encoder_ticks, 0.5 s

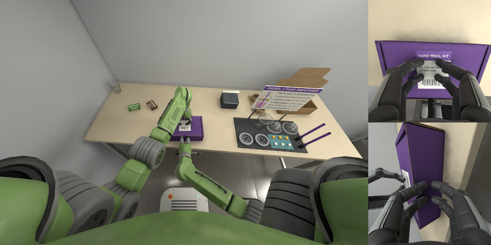R joints -55 -53 67 67 104 65 61, 431 -5 53, 85 0 -53, -53 0 -85, 5, tips 19 -10 146, 18 11 147, -18 11 147, -18 -11 147. L joints -23 4 71 21 142 113 -103, 549 4 94, 6 0 -100, 1 -100 0, 22, tips 19 19 146, 18 -19 147, -18 -19 147, -18 19 146. Torso joints 740. Base. Head 0 57. Camera 102 -1 774, 54 0 -84, 0 -100 0
1424,1443,2813,2805,3237,2788,2745,5,19,-10,146,18,11,147,-18,11,147,-18,-11,147,1786,2093,2858,2283,3662,3330,871,22,19,19,146,18,-19,147,-18,-19,147,-18,19,146,740,0,0,2048,2049,2697

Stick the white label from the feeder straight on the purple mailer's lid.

1425,1444,2814,2804,3238,2787,2744,6,19,-11,147,18,11,147,-18,11,147,-18,-12,147,1766,1965,2940,2339,3651,3351,879,23,19,19,146,18,-20,146,-18,-23,148,-18,19,146,740,0,0,2048,2049,2697
